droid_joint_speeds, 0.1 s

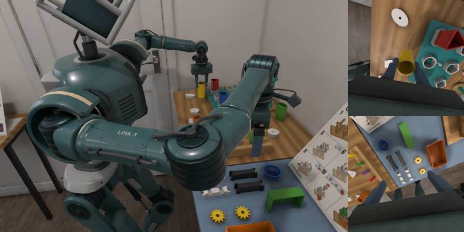R joints 96 23 -85 87 -84 98 -115, 484 -68 250, 0 0 -100, 0 -100 0, 110. L joints 75 98 -86 95 -89 80 -77, 320 571 125, -1 -1 -100, 96 27 -1, 41. Torso joints 407. Base. Camera 359 -596 660, -15 83 -53, 99 13 -7

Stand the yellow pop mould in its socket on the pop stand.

[0.00, -0.01, 0.00, -0.02, 0.00, 0.00, -0.01, 0.00, 0.11, -0.73, 0.30, -0.85, -0.09, 0.41, -0.21, 0.72, 0.000, 0.000, 0.000, 0.00]
